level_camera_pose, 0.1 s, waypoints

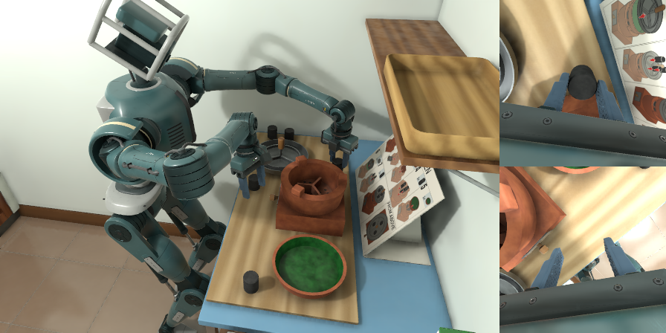R 1 692 791, 13 99 -12, -65 -1 -76, 62. L 303 762 1009, 9 99 8, 69 0 -72, 40. Base. Camera 876, -1 61 79, 100 2 0
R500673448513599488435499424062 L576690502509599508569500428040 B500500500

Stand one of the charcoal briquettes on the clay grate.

R500673448512599488434499425062 L575678500510599507559500420030
